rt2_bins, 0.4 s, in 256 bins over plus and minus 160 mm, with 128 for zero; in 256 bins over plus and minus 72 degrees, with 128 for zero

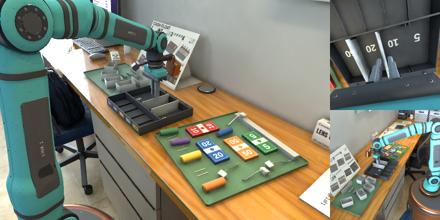R 546 355 72, 0 0 -100, -20 98 0, 16. Camera 198 -577 561, 34 80 -50, 92 -39 0

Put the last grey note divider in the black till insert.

0 134 195 134 128 128 95 205
